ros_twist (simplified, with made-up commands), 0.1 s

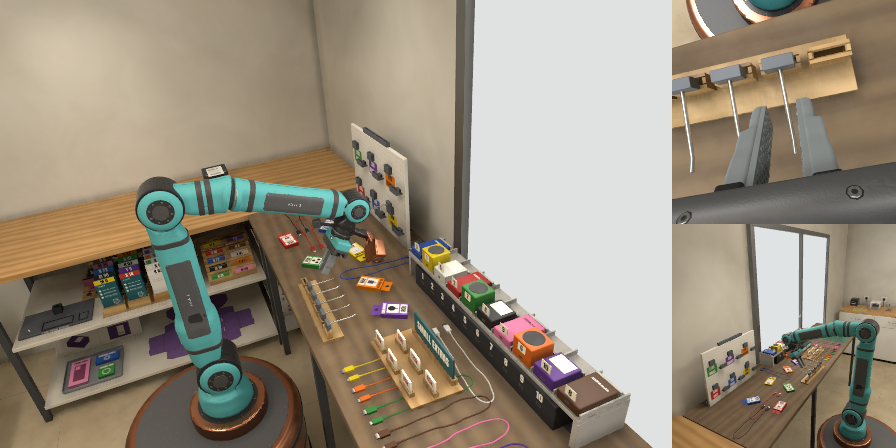R 453 -25 898, -52 3 -85, 6 100 0, 20. Camera 97 -1264 1759, 28 83 -48, 92 -37 -11

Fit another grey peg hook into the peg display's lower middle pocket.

twist: {linear: {x: 0.000, y: 0.001, z: -0.003}, angular: {x: 0.00, y: 0.00, z: 0.00}}
gripper: {position: 0.020}
